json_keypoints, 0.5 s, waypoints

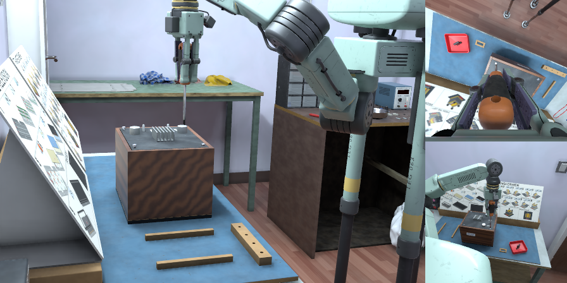R 616 -104 304, -1 0 -100, -39 92 1, 28. Base. Camera 868 1120 441, -25 -94 -24, -97 25 4
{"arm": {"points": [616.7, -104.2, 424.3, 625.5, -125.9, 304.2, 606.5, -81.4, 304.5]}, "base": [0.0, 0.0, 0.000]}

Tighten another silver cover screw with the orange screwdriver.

{"arm": {"points": [616.3, -103.7, 418.4, 621.4, -111.4, 298.4, 609.6, -95.3, 298.5]}, "base": [-0.1, 0.1, 0.000]}
